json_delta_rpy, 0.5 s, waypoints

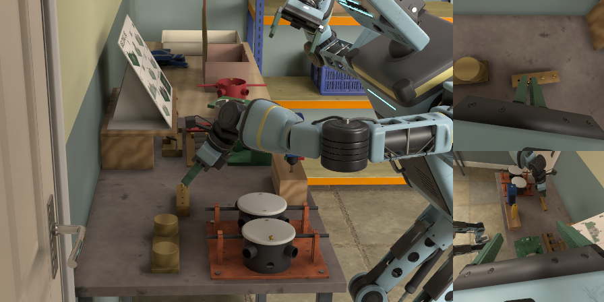R 324 -281 1171, 45 62 -64, 89 -24 40, 110. L 667 10 907, 52 -25 -82, -45 -89 -1, 8. Camera 950 1637 1630, -21 -91 -37, -98 22 2

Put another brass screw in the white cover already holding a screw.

{"right": {"position": {"x": -0.1, "y": 0.2, "z": 0.1}}, "left": {"position": {"x": -92.0, "y": 163.4, "z": 53.2}, "rotation": {"roll": -0.4, "pitch": 0.2, "yaw": 11.8}, "grip": 0.00}}
